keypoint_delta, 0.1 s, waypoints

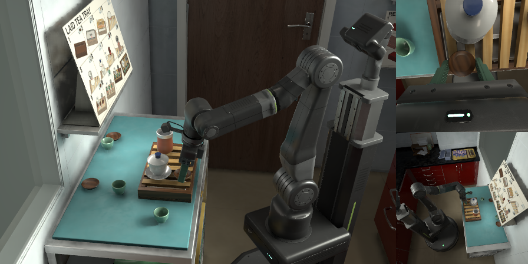R -30 841 1123, -21 98 2, 10 0 100, 57. Base. Camera 927, 1 52 85, 100 -2 0

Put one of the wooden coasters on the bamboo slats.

R499510501501501510499501490
